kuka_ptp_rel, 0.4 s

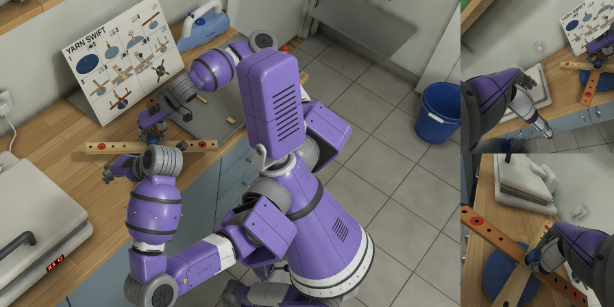R joints 141 34 -99 109 83 -56 39, 518 7 134, -1 0 -100, 74 67 -1, 15, tips 14 26 124, 15 68 125, 6 44 65, -10 41 58. L joints 152 72 -60 120 100 -111 50, 375 279 336, 0 0 -100, -100 0 0, 96, tips 15 12 123, 21 -106 124, 4 -106 125, -13 -107 122. Torso joints 343. Base. Camera -130 843 1465, 25 -55 -80, -86 -50 8

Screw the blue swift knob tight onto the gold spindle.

R: PTP_REL {A1 0.99, A2 -12.56, A3 0.74, A4 -0.83, A5 -9.77, A6 -29.49, A7 53.25}
R: GRIP(0.9)
R: SET_middle({middle_x 0.0, middle_y 0.5, middle_z -1.5})
R: SET_ring({ring_x 0.0, ring_y 0.9, ring_z -1.1})
L: PTP_REL {A1 -0.05, A2 0.06, A3 0.00, A4 0.04, A5 -0.01, A6 0.04, A7 -0.02}
